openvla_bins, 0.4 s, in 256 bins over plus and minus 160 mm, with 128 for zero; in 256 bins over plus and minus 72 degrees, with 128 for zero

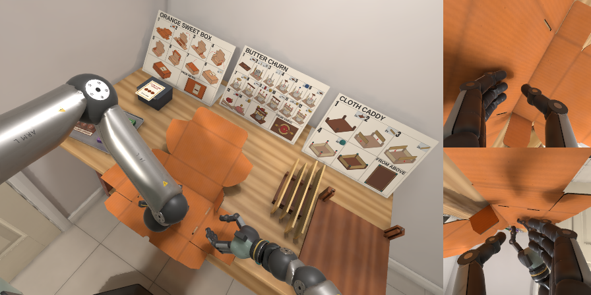R -10 252 752, -71 -18 68, -55 73 -39, 38, tips 0 -29 145, 23 27 147, 0 27 147, -23 27 147. L -149 181 825, 3 4 100, 16 -99 4, 23, tips 0 16 145, 23 -27 149, 0 -25 149, -23 -26 148. Base. Camera 828, 19 -58 -79

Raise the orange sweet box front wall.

116 154 108 171 141 77 58 128 134 127 128 125 128 128 125 128 128 125 128 124 105 133 102 96 73 54 128 133 128 128 130 127 128 128 127 128 128 127 128 128 128
